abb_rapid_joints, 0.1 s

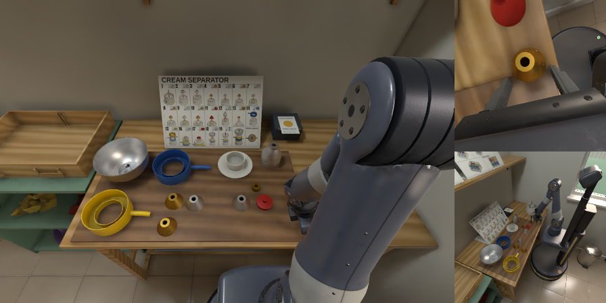R joints 7 24 131 -40 29 -61, 292 -100 29, -1 -32 -95, -100 0 1, 74. Torso joints 436. Base. Head 0 48. Camera 19 154 680, 67 0 -74, 0 -100 0
MoveAbsJ [7.2,23.7,131.0,-40.3,29.4,-60.8], vmax, fine, tool0;
g_MoveTo 73.6;
Set_torso [436.3];
Set_base [0.0,0.0,0.0];
Set_head [0.2,47.9];

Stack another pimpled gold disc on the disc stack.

MoveAbsJ [10.5,24.1,130.8,-41.5,28.4,-62.9], vmax, fine, tool0;
Set_head [0.2,48.0];
